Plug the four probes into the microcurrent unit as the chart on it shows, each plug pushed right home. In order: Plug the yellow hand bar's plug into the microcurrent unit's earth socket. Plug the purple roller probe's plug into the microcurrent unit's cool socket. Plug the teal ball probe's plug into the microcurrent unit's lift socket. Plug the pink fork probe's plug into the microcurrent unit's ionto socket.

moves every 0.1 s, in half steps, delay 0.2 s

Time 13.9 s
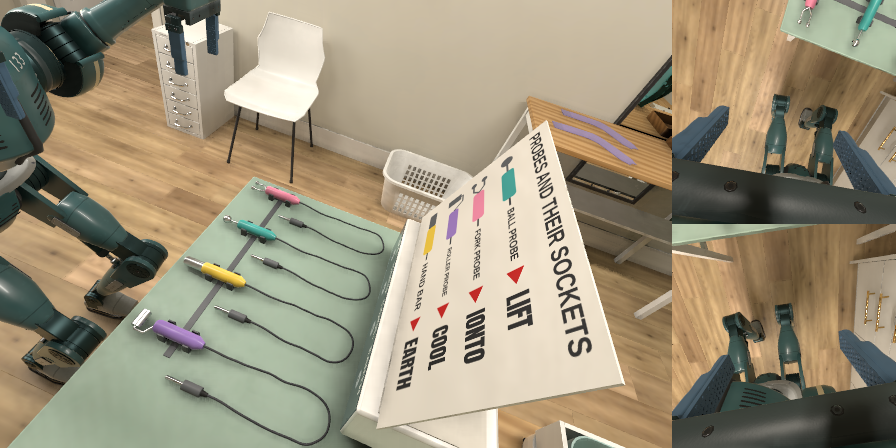C545 R403578340501600501478501403110e369558284 L447579423500600500478500403110e422557484

hold
B504502500
B515507500
B530513500
B543518500
B549520500
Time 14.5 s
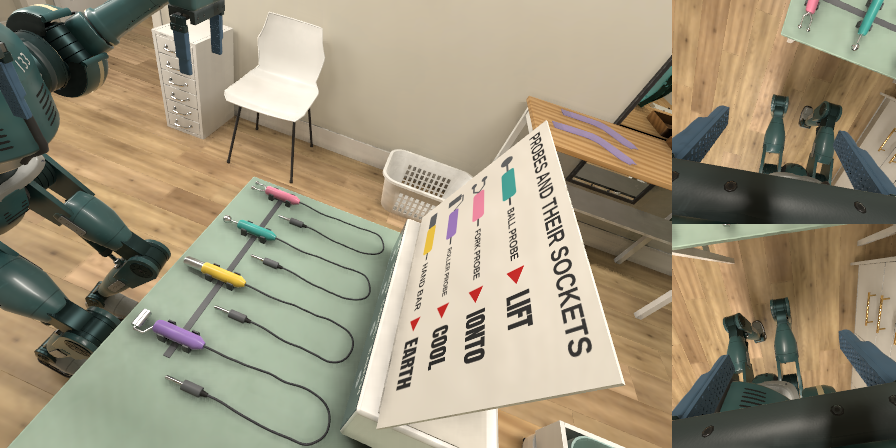C545 R407577341501600501478501403110e371558284 L451578424500600501478501403110e424557484

B550521500
B546519500
B537515500
B523510500
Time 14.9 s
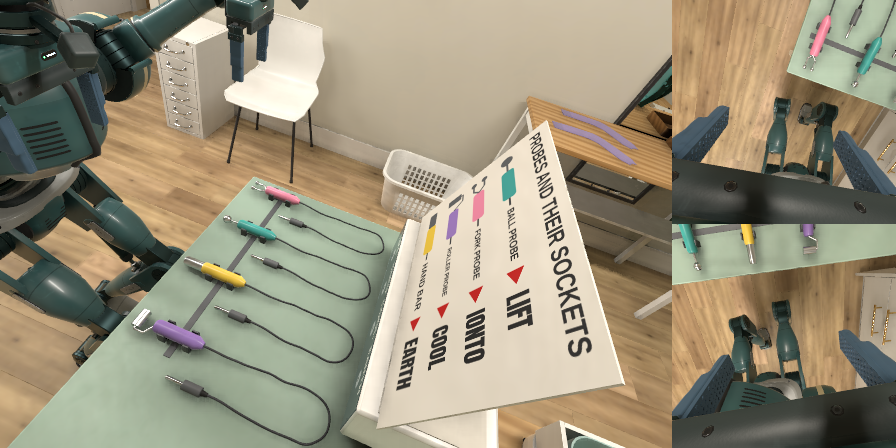C545 R430578345501600501478501403110e393558288 L474579428500600500478500403110e446557488

hold
B500500500
hold
B502501500
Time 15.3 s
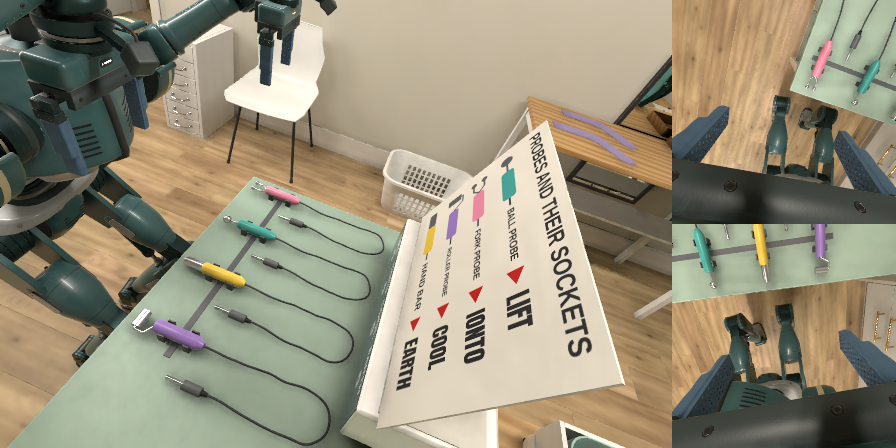C545 R440578346500600500477501403110e405558290 L484579429499600500478500403110e458557490

B504502500
B505502500
B505502500
B505502500
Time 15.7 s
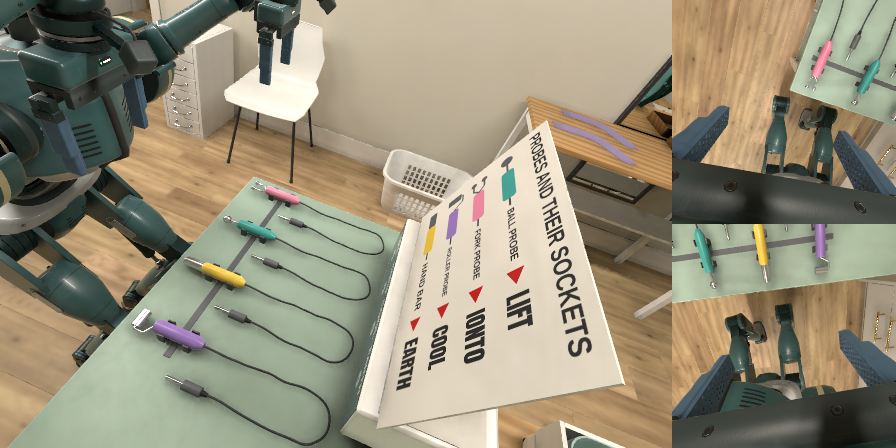C545 R440578346501600501478501403110e405558290 L484579429500600500478500403110e458557490

B506503500
B507503500
B508503500
B508503500
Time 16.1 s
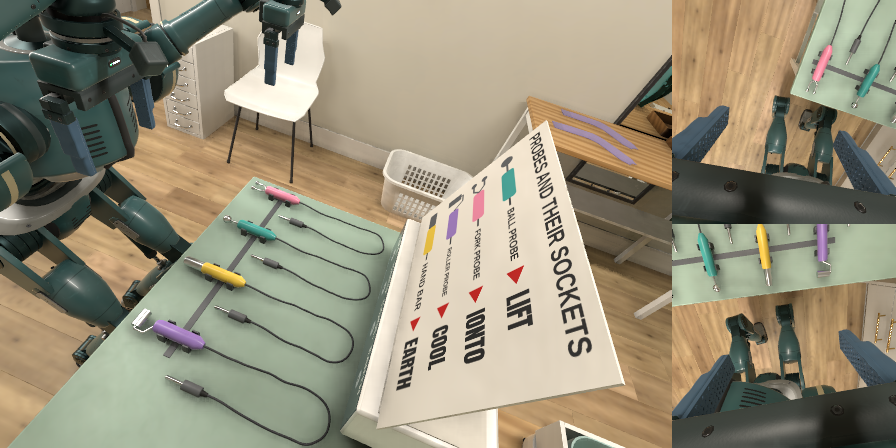C545 R443578347501600501478501403110e408558290 L487579430500600500478500403110e461557491

B508504500
B509504500
B509504500
B510504500
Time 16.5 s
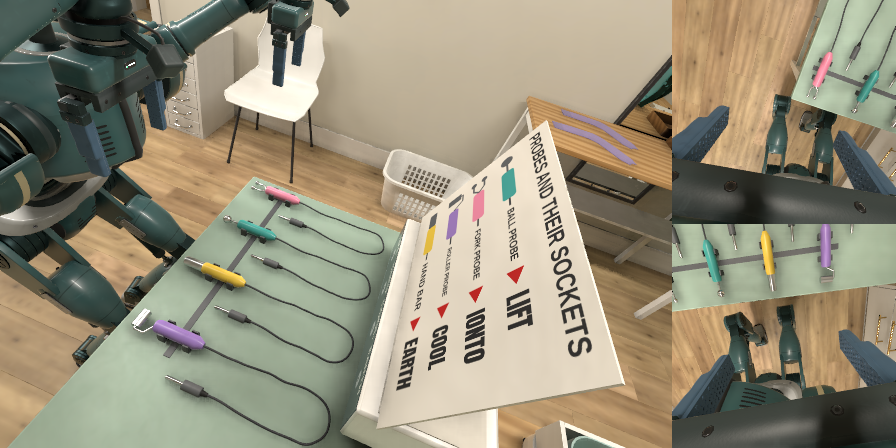C545 R446578347501600501478501403110e411558291 L491579431500600500478500403110e464557491

B510504500
B510504500
B510504500
B510504500
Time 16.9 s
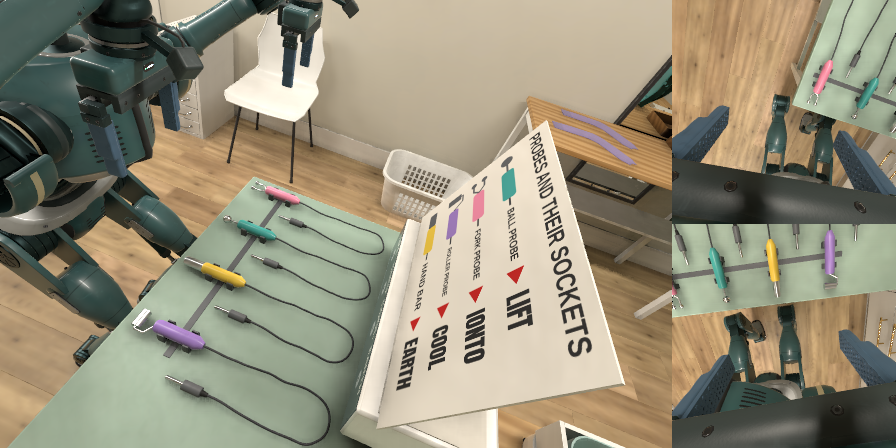C545 R451578348501600501478501403110e416558292 L495579431500600500478500403110e469557492

B509504500
B509504500
B509504500
B509504500
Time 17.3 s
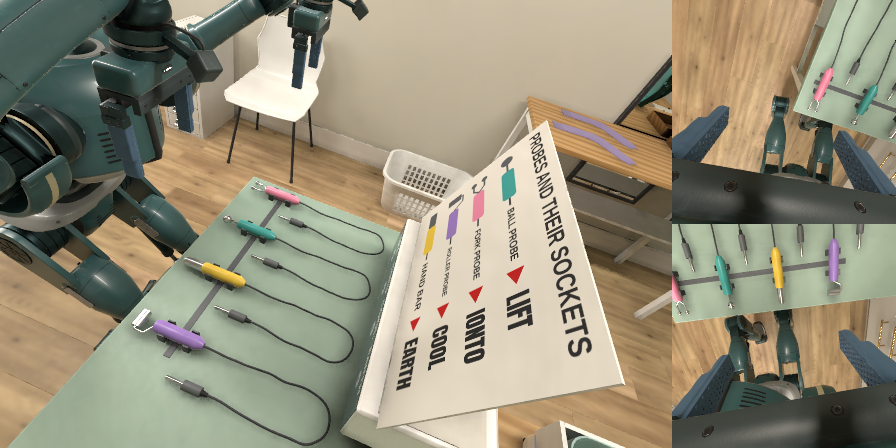C545 R456578349501600501478501403110e421558293 L500579432500600500478500403110e474557493

B509504500
B509504500
B508503500
B507503500
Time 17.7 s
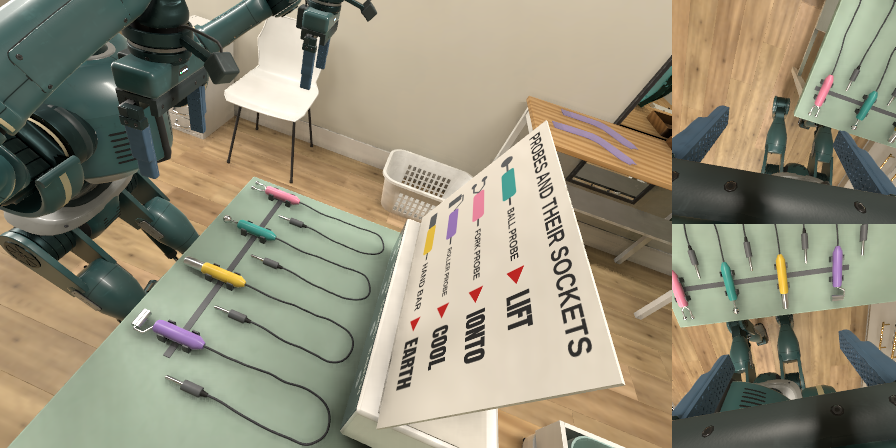C545 R460578350501600501478501403110e425558293 L504579433500600500478500403110e478557494

B506503500
B506502500
B505502500
B504502500
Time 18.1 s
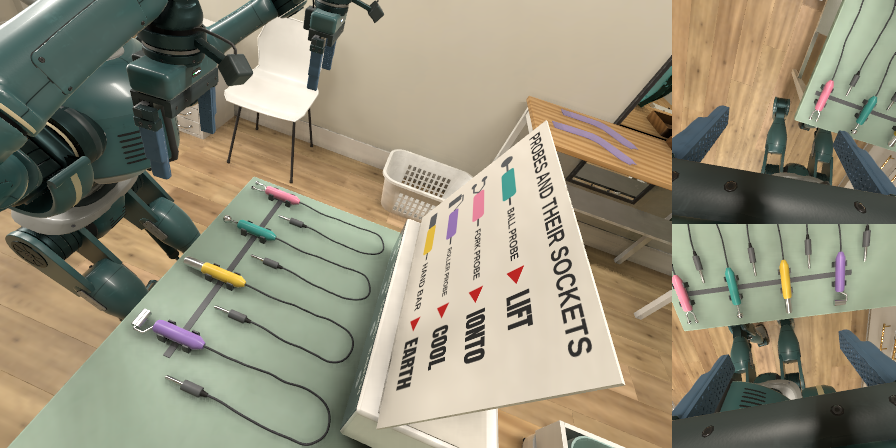C545 R463578350501600501478501403110e428558294 L507579434500600500478500403110e481557494

B503502500
B503501500
hold
hold
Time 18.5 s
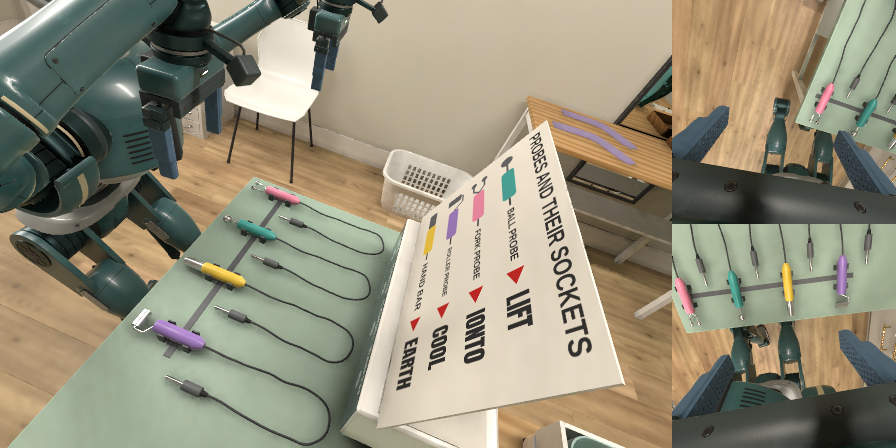C545 R465578351501600501478501403110e430558294 L509579434500600500478500403110e483557495

hold
hold
hold
hold
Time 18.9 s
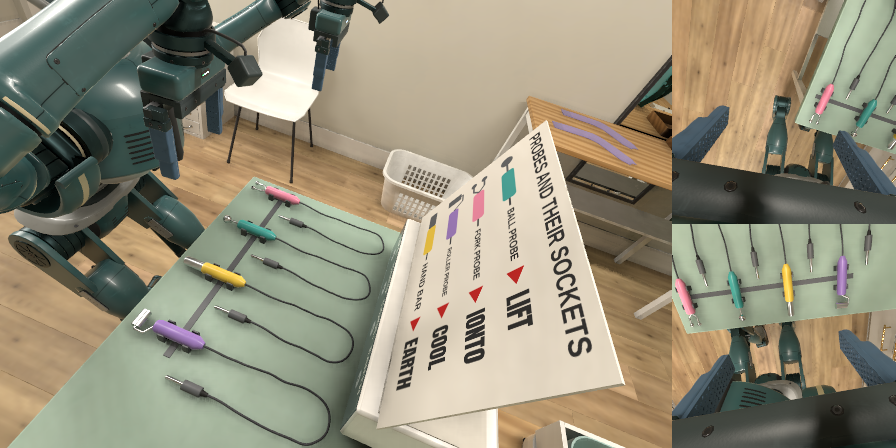C545 R465578351501600501478501403110e431558294 L509579434500600500478500403110e484557495

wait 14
R503504497500510500460e489494500
R506510491500524500460e475486499
R510520485499546497460e463480496
R516528481497566497460e466486493
R520538476497582497460e477498493
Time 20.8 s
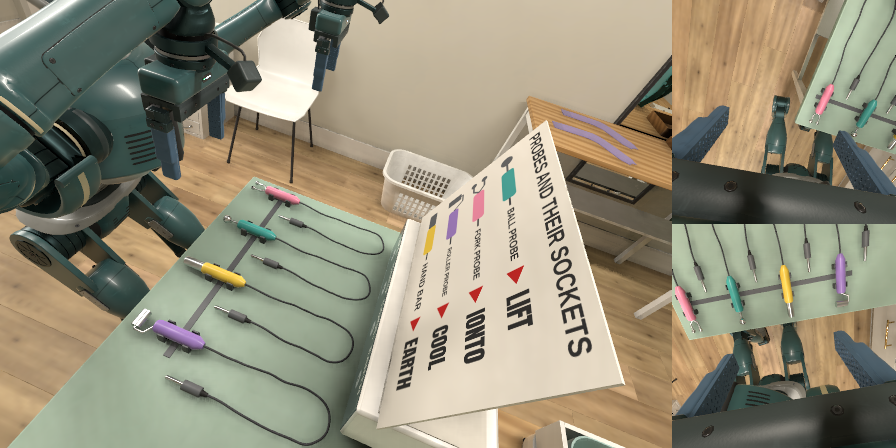C545 R466579350501600500469501405096e428557294 L509579434500600500478500403110e484558495

R523542470497590497468e482504491
R523544468495594496500e486504492
R523546470495596496500e491502494
R523548470494596498500e495502496
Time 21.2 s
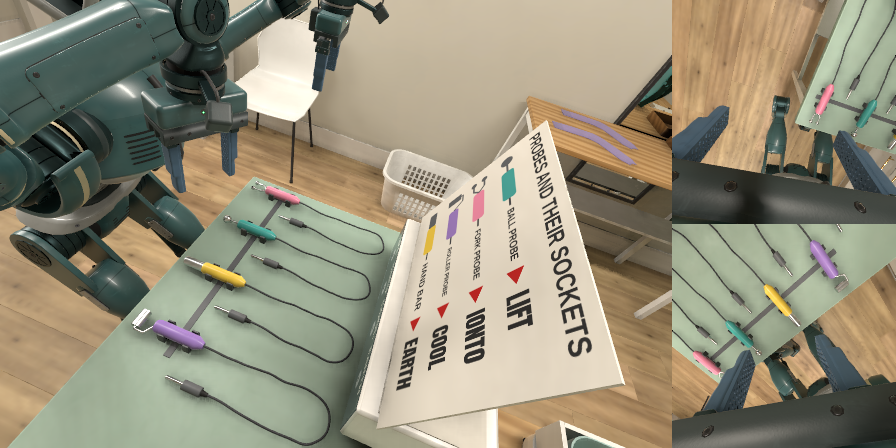C545 R470586345502600498422500437060e423556293 L509579434500600500478500403110e484558495

R521550469494596500500e498500499
R520550471494596500500e502500501
R519552473494596500500e504502500
R517554472495596502500e512510498
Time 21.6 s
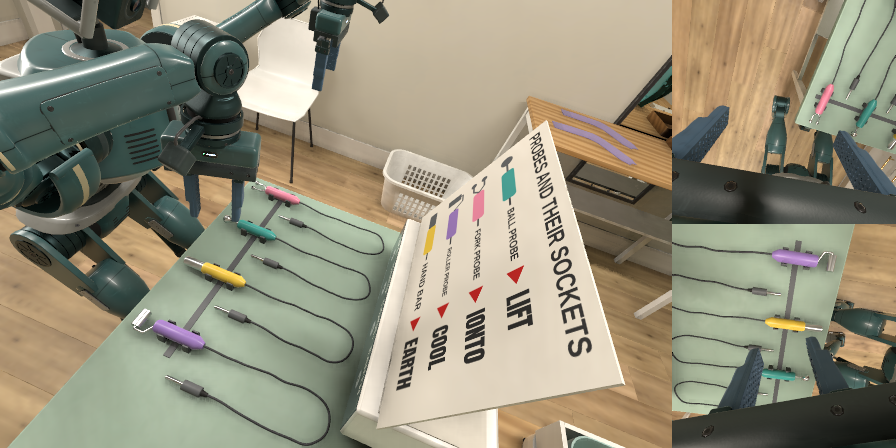C545 R475597338499600493400500505046e422556292 L509579434500600500478500403110e484557495

R517556472495594502500
R519560475495594502500
R518562477494594504500
R517566479496594505500
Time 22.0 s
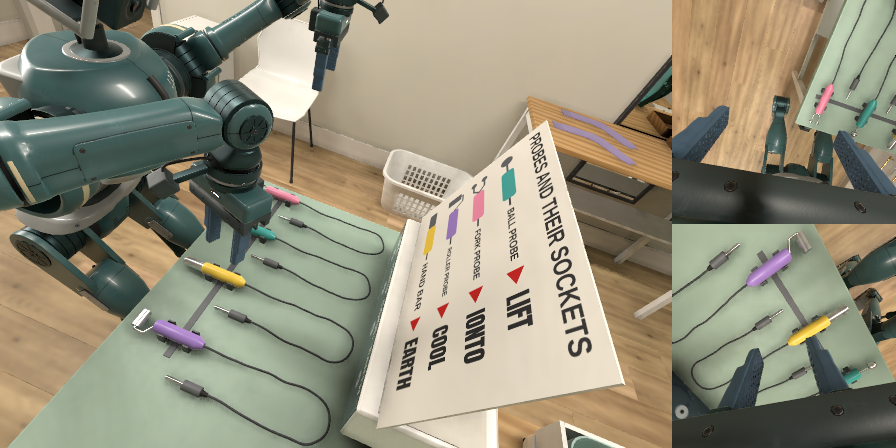C545 R479609332492599492429500570046e424558292 L509579434500600500478500403110e484558495

R516568481498592506500e519534486
R516566483500582504500e516546481
R512560485500570504500e513548479
R508544490499550504500e508536486
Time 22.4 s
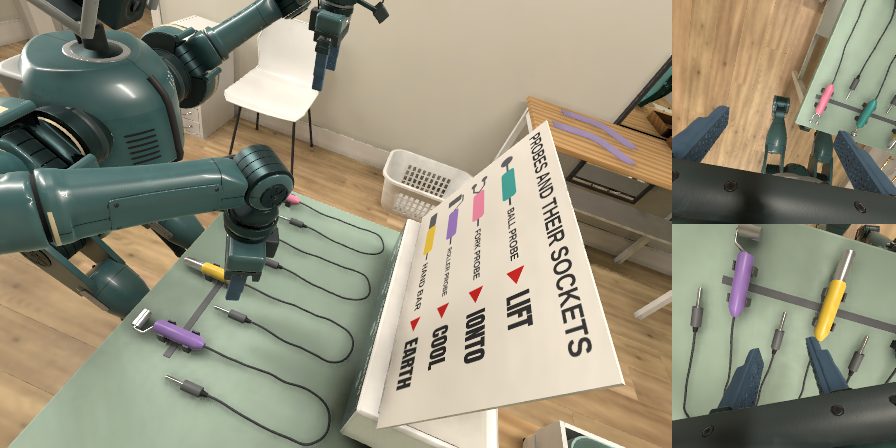C545 R483623327484599499492500600046e428563290 L509579434500600500478500403110e484557495

R504526495499530502500
R503512499500514500500
hold
hold
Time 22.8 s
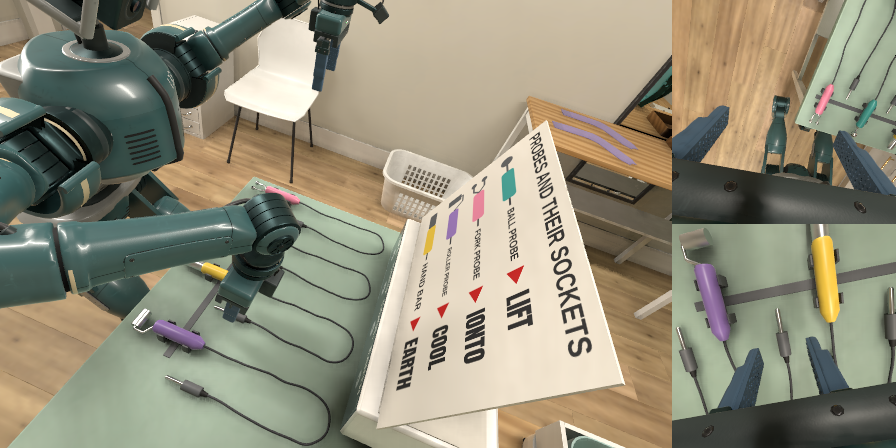C545 R485633325482598506531500595046e430570287 L509579434500600500478500403110e484558495

R501506498
R501516496
R501532496
R501540496
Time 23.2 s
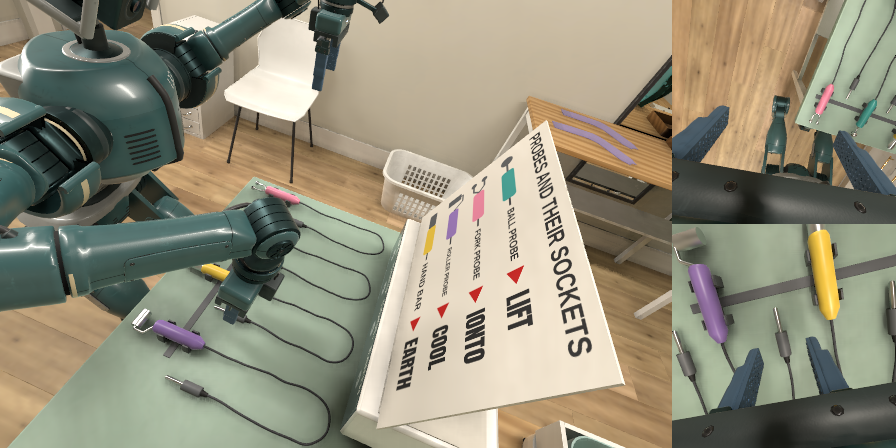C545 R485635325482598506532500595046e430570287 L509579434500600500478500403110e484558495

R501534498e504526491
R500524500e502526490
hold
hold
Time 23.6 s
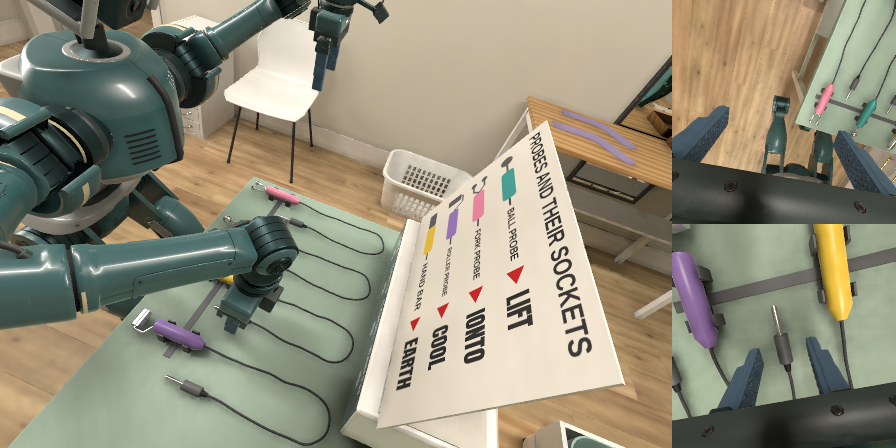C545 R486642324482598506532500595046e431574286 L509579434500600500478500403110e484557495

R500500500
hold
R500500500500500500460
R500500500500500500460
R500500500500500500460
R500500500500500500464
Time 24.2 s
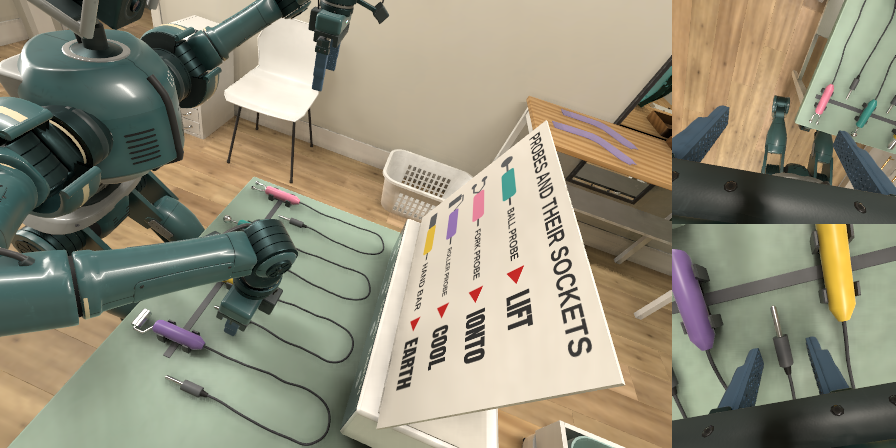C545 R486643324482598506532500595045e431576285 L509579434500600500478500403110e484557495

hold
hold
hold
hold
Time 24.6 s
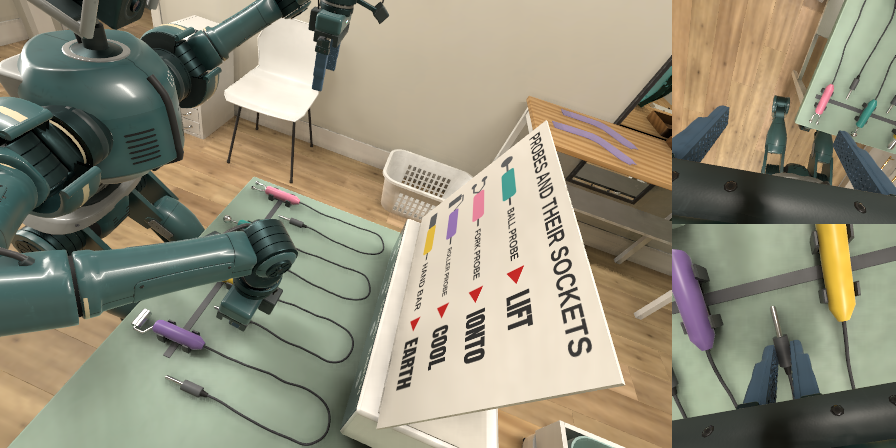C545 R486643324482598506532500595014e431576285 L509579434500600500478500403110e484557495

R500498500
R500490500
R501476498500494500500
R504456495500478500500
R507442494500460500500
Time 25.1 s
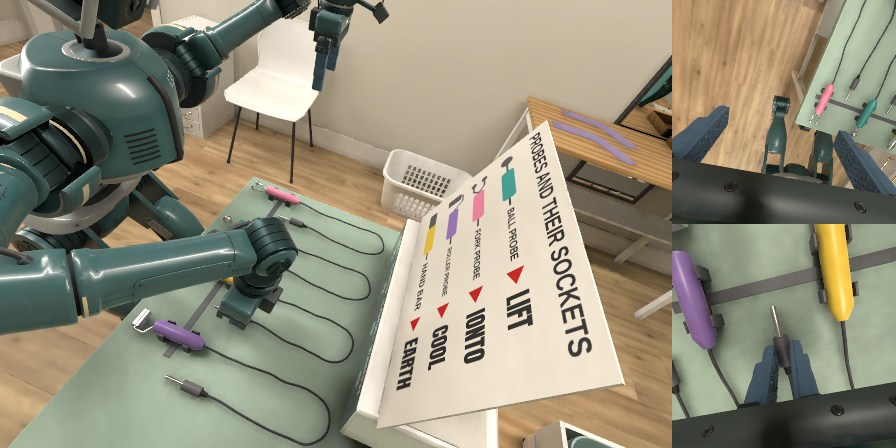C545 R486641324482598506532500595014e431576286 L509579434500600500478500403110e484557495

R513444490500438500500
R517456485500420500500
R518470481500412500500e515488512
R520478482501410503500e511490511
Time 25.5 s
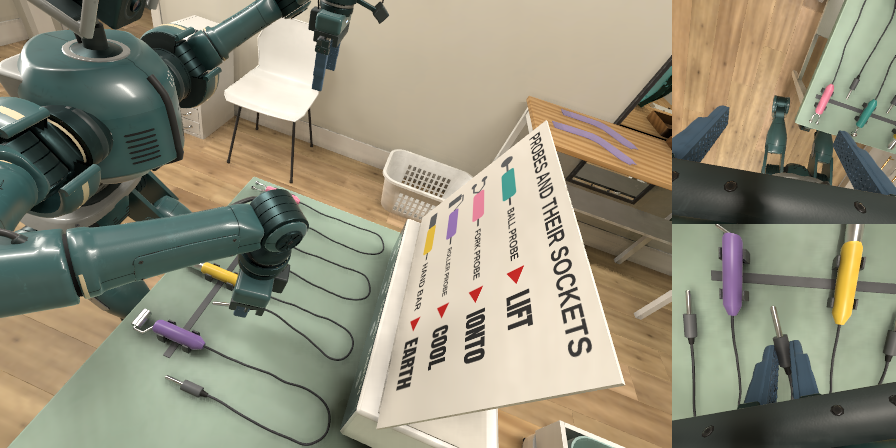C545 R487630322481598499495500600014e432573287 L509579434500600500478500403110e484557495

R520484482502410501500e509498506
R522490483500410500500e504502501
R523494481500410500500e501502498
R524494482500408500500e499504497
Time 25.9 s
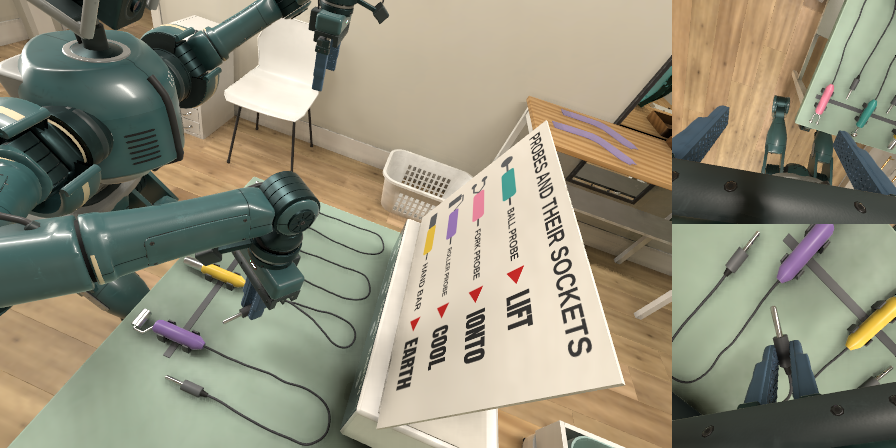C545 R492625318486598488434500575014e434571289 L509579434500600500478500403110e484558495

R526498482500410500500e496508494
R528500483500410500500e494510493
R531502482502408501500e493514491
R532504480502408501500e493514491
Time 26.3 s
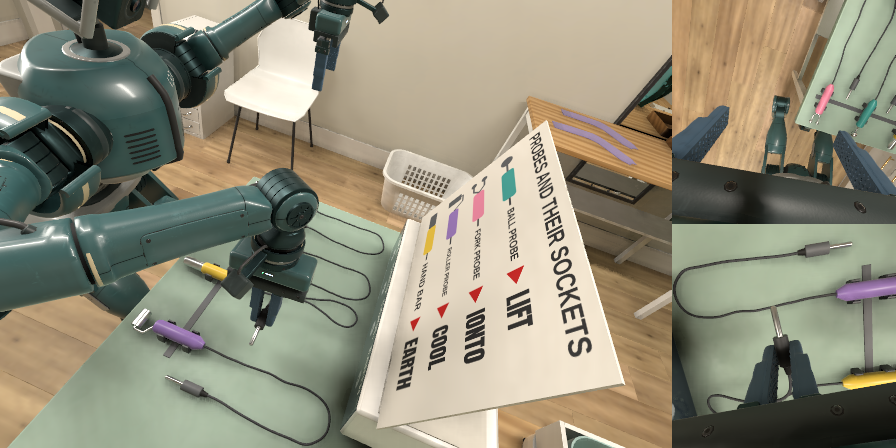C545 R497625314497598481401500517014e434572288 L509579434500600500478500403110e484557495

R535506482500410500500e495514491
R542508482500410500500e498512495
R549512479500410500500
R554516478500414500500
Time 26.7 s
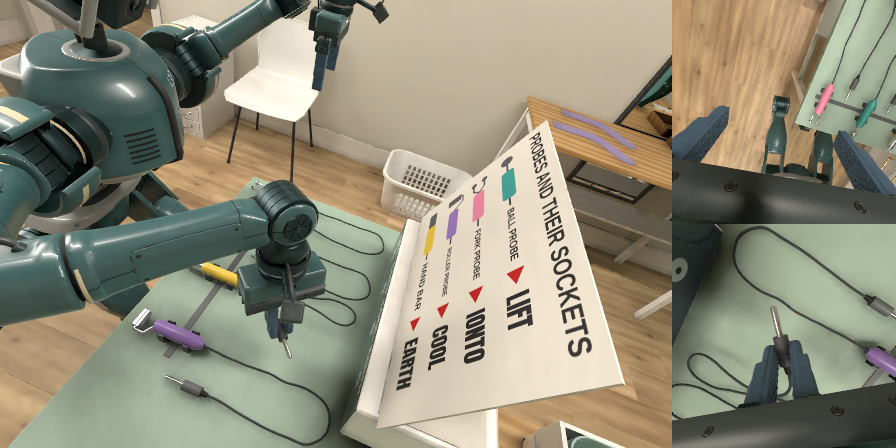C545 R505625310509598483413500450014e433575287 L509579434500600500478500403110e484557495

R556518477500428500500
R555520481500444500500
R544516487500464500500
R527510491501480498500
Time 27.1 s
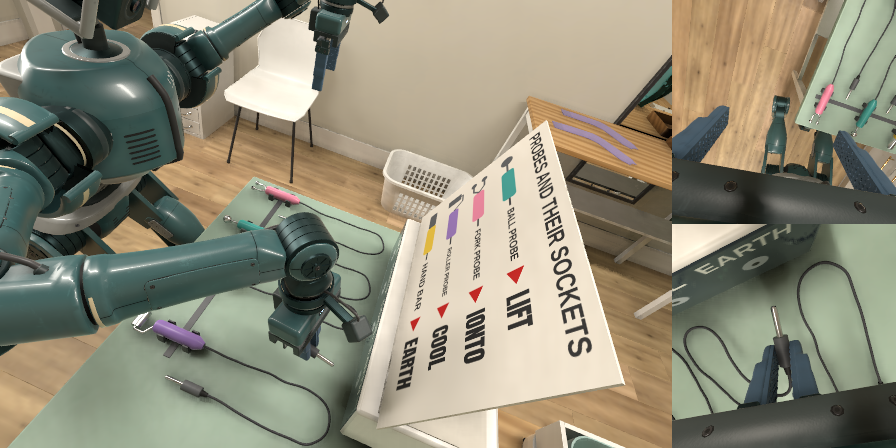C545 R516629305516598491455500411014e436579287 L509579434500600500478500403110e484557495

R512504496
hold
hold
R500500500
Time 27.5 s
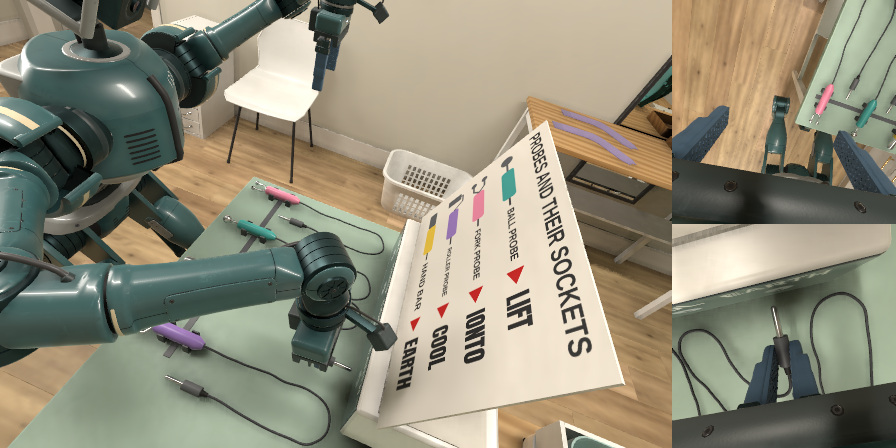C545 R522631304518598494468500405014e439581288 L509579434500600500478500403110e484557495

hold
R501500496
R501500492
R501498492499498502500
R503498493
R505500493
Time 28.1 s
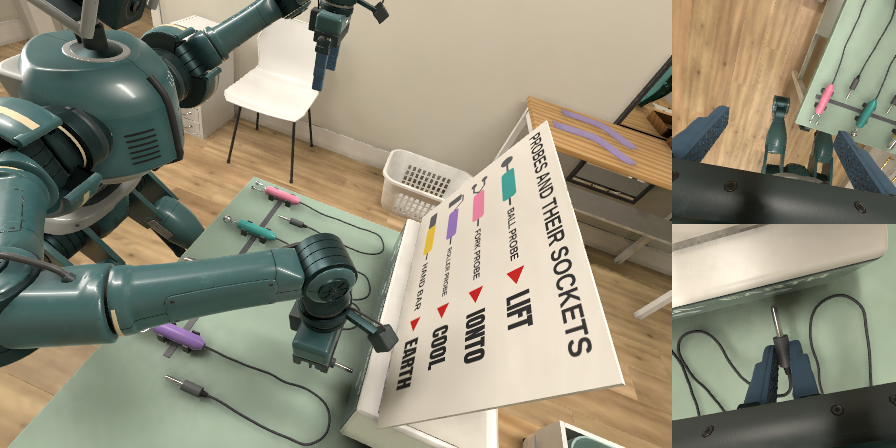C545 R522631303518598494467500405014e440581288 L509579434500600500478500403110e484557495

R505500493
R505500493
R507500494
R509500495
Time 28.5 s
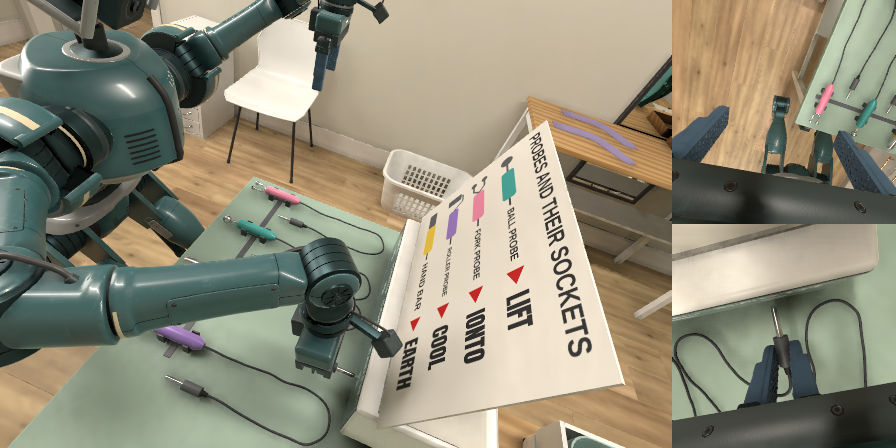C545 R523631301517598494468500405014e440581289 L509579434500600500478500403110e484557495

R510500497
R510500497
R510500496
R513502494
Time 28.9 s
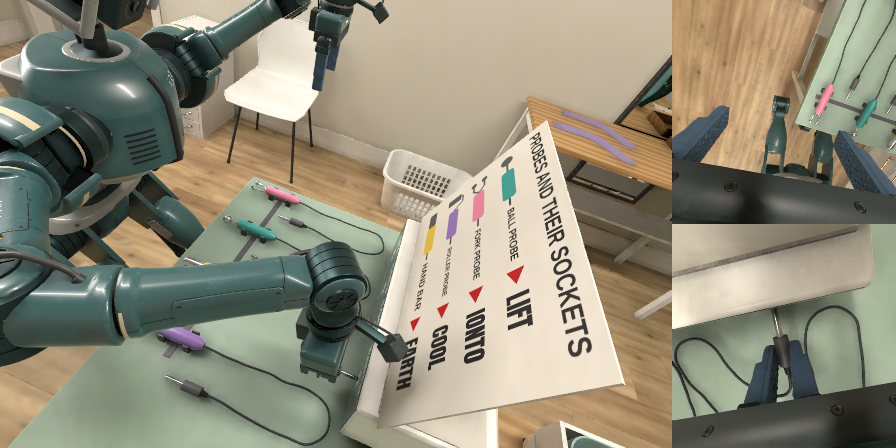C545 R524631300517598494468500405014e442581290 L509579434500600500478500403110e484557495

R510502496
R510502497
R512502496
R513502494
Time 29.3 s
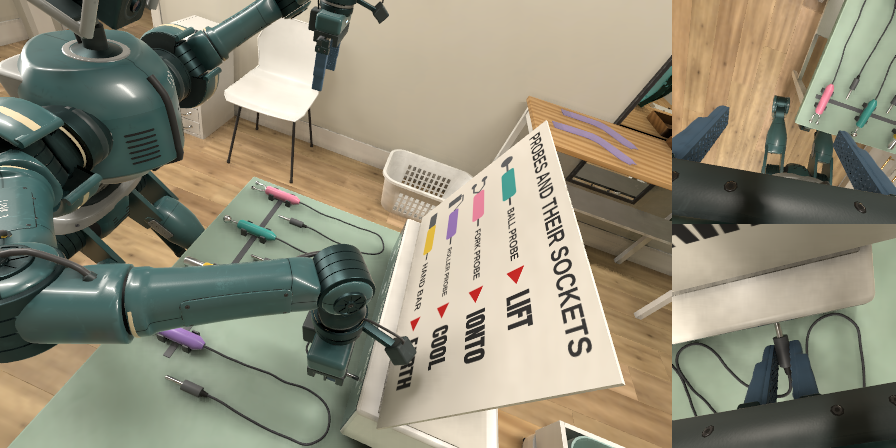C545 R526631299517598494468500405014e443581291 L509579434500600500478500403110e484557495

R512502496
R512502496
R515502495499500497500
R517502494
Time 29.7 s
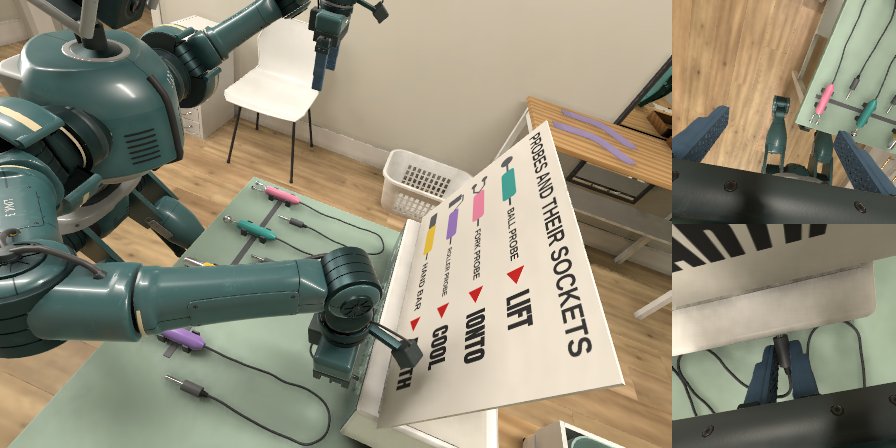C545 R528631299517598494468500405014e445582292 L509579434500600500478500403110e484557495

R520502493
R519500495
R517500494
R517500494
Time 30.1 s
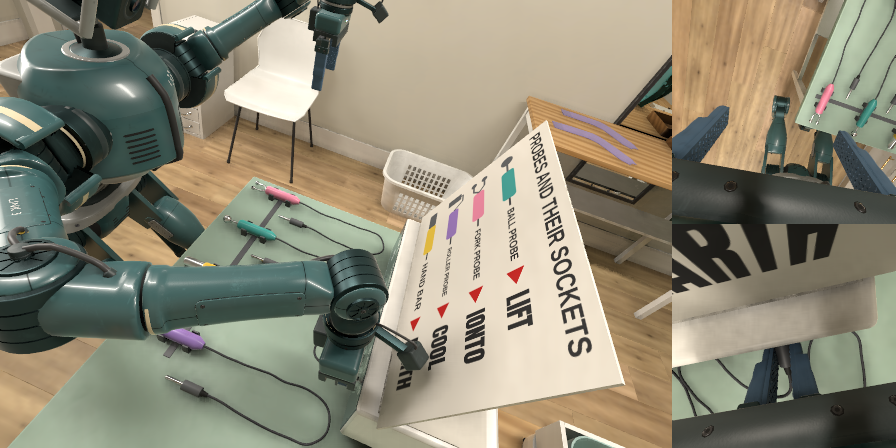C545 R530631298517598494468500405014e447582293 L509579434500600500478500403110e484557495

R517500494
R515500495
R507500498
R503500499
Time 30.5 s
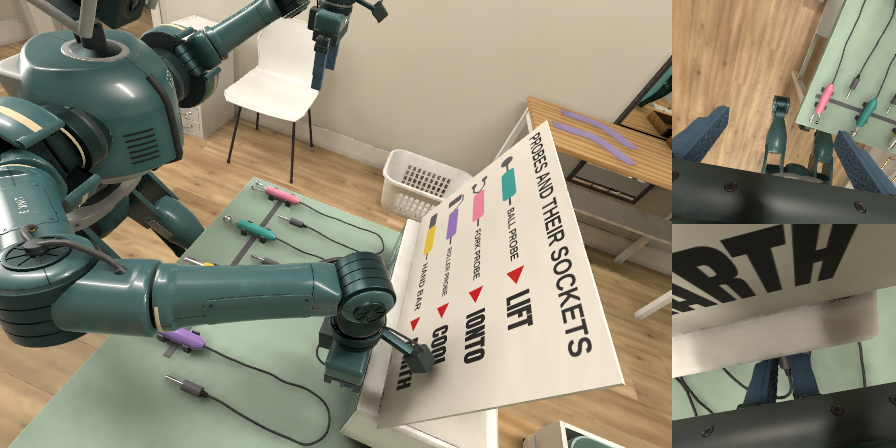C545 R531631298516599494468499405014e449582295 L509578434500600500478500403110e484557495

R500500500
hold
hold
R500500500500500500532
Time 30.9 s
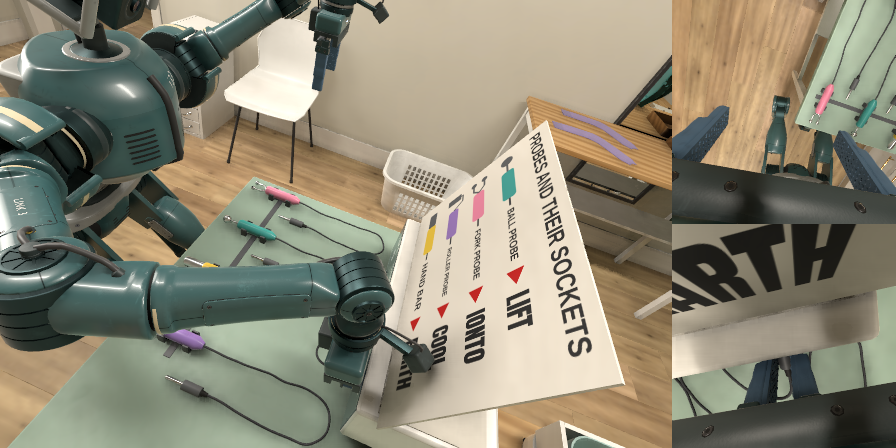C545 R531631298517598494468499405014e448582294 L509579434500600500478500403110e484557495

hold
hold
R500500500
hold
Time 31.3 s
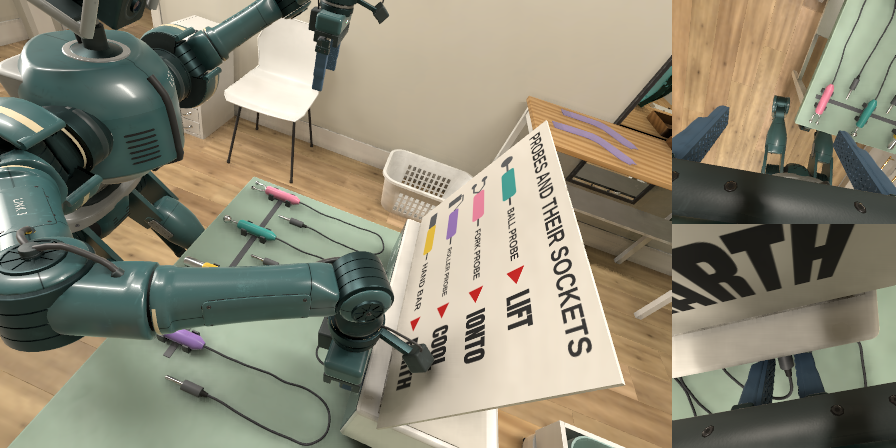C545 R531631298517598494468499405025e448582294 L509579434500600500478500403110e484557495

hold
R500496500
R496486500500502500500
R488474502500510500500
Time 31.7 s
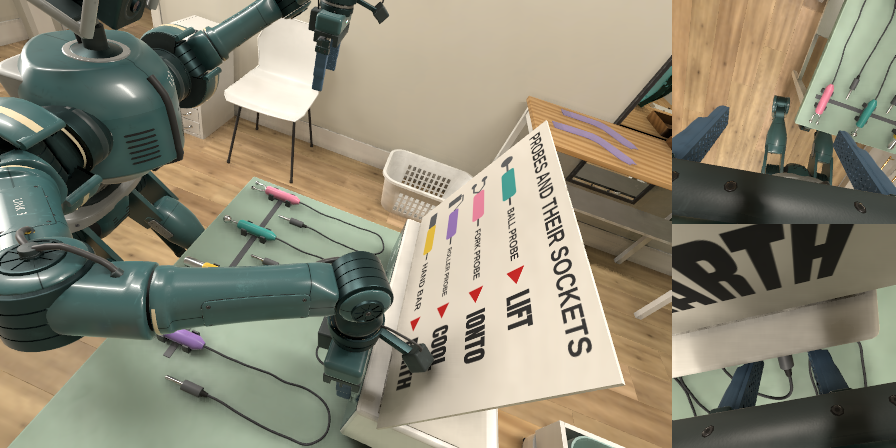C545 R531631298517598493468499405046e448582294 L509579434500600500478500403110e484557495

R470466505500532500500e480474492
R453462505500556500500e468468487
R440470504500576500500
R433482501500590500500
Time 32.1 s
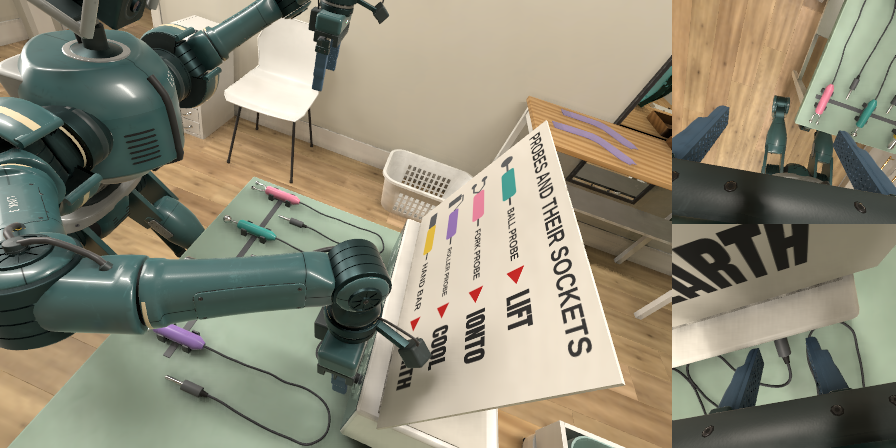C545 R528626298517598492458500409046e445579293 L509579434500600500478500403110e484557495

R432492497500596500500
R434494493500596500500
R436498492499596502500e476490490
R439502491499596502500e475488492
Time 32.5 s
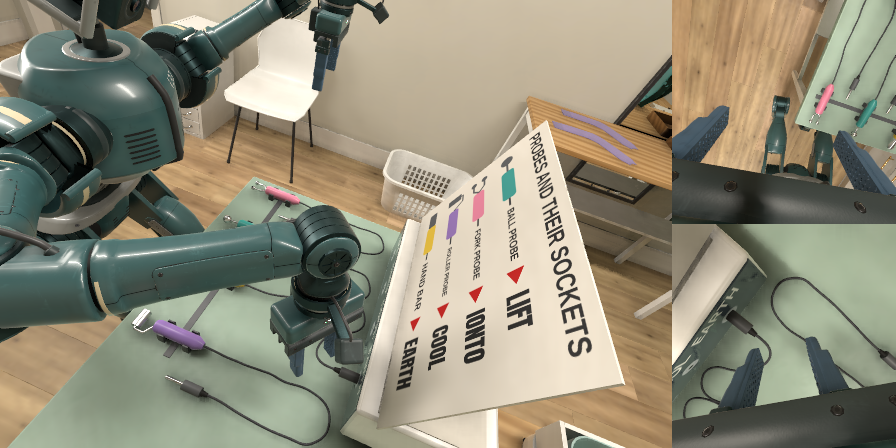C545 R514621298509598483412500452046e437575289 L509579434500600500478500403110e484557495

R439504491500596500500
R440504489500596500500
R442506490500598500500
R444510490500598500500
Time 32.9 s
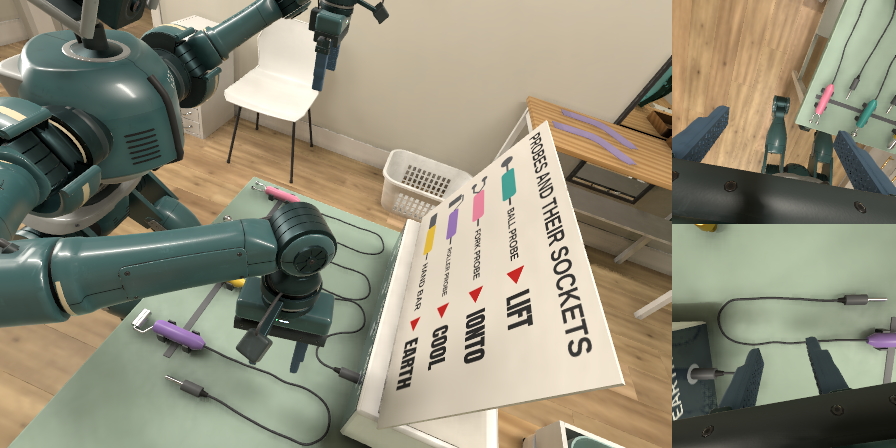C545 R501622297496598482403500522046e431573287 L509579434500600500478500403110e484557495

R444514490500598500500
R445516491499596502500e459508484
R448522490499596502500
R452528492498594499500
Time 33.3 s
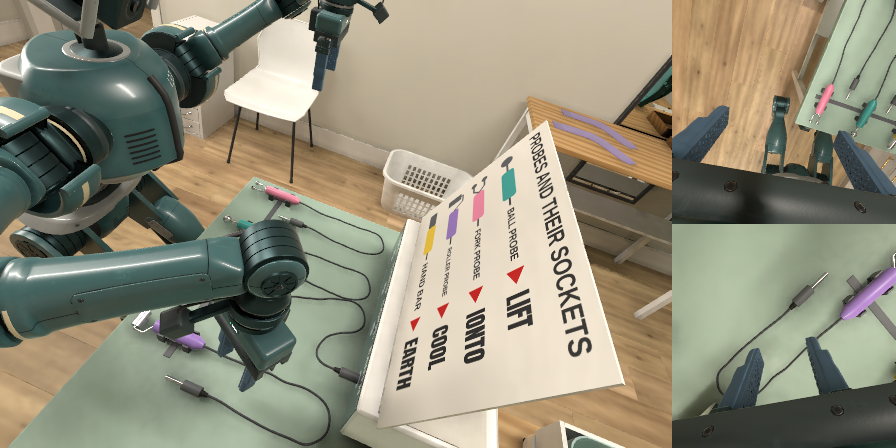C545 R488624295485598490443500582046e424576283 L509579434500600500478500403110e484557495

R459536495498584499500
R468540498500570500500
R478534500500548500500
R488524502500526500500
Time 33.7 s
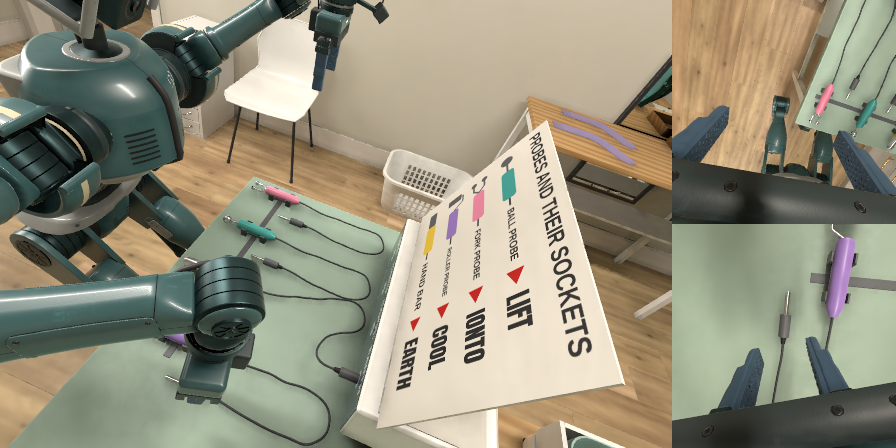C545 R478630293482598502508500600046e415580279 L509579434500600500478500403110e484557495

R497512501500512500500
R500504500
hold
hold
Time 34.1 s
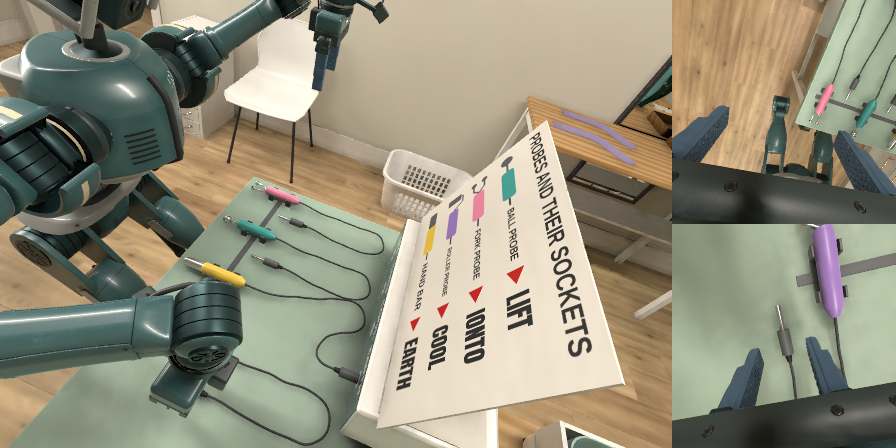C545 R475635293482598506532500595046e411584277 L509579434500600500478500403110e484557495

R499506502
R499516502
R499526502499500502500
R500534500
R500528500
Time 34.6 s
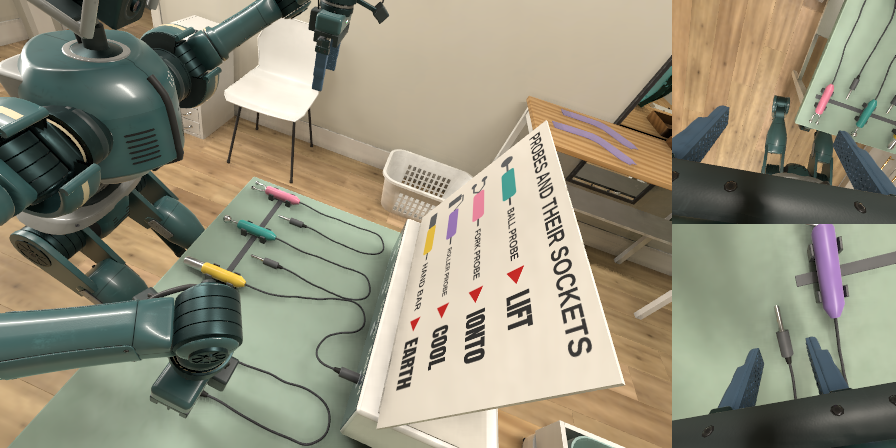C545 R475637293482598506532500595046e411584277 L509579434500600500478500403110e484557495

R498520499e500498500
hold
hold
hold
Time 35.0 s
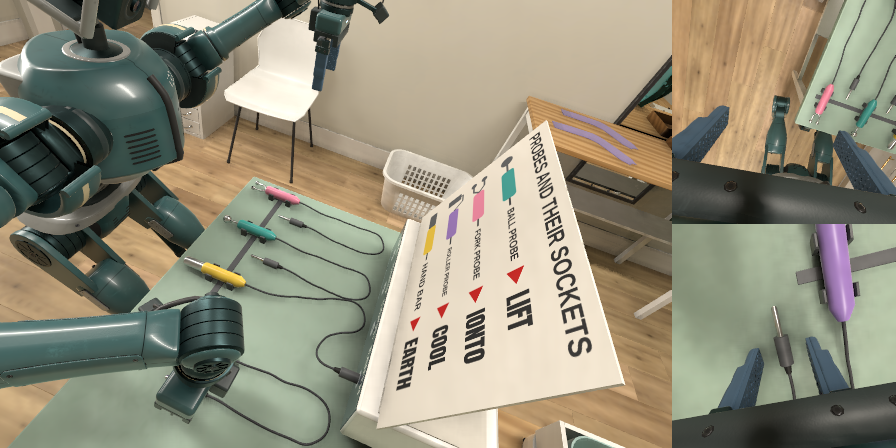C545 R474643293481598506532500595046e411585277 L509579434500600500478500403110e484557495

R500500500500500500460
R500500500500500500460
R500500500500500500460
R500500500500500500467
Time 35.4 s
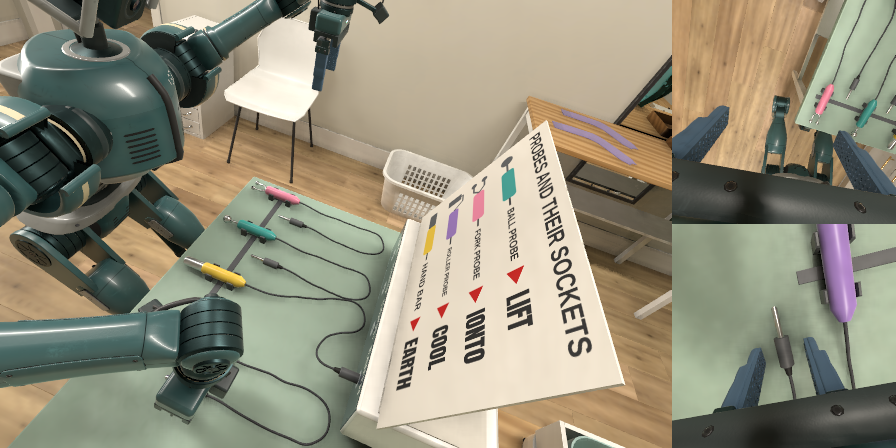C545 R474643293482598506532500595037e411585277 L509579434500600500478500403110e484557495

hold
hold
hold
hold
